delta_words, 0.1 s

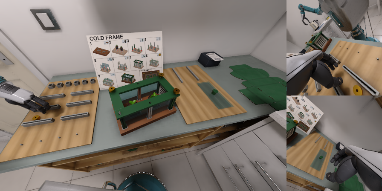R 440 143 200, 0 100 0, 0 0 100, 33, tips 15 23 125, 24 71 125, 6 71 125. L -461 358 232, 1 100 1, -100 1 7, 35, tips 15 -22 124, 24 -72 125, 7 -72 125. Base. Head 6 49. Camera 1256, 0 75 66, 100 0 0

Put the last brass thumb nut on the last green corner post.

R right 0 tipaway 0 close 1t500501500i500500500m500500500 L left 40 down 22 near 6 ccw 8 open 1t499500500i500500500m500500500 B500500500 E500499
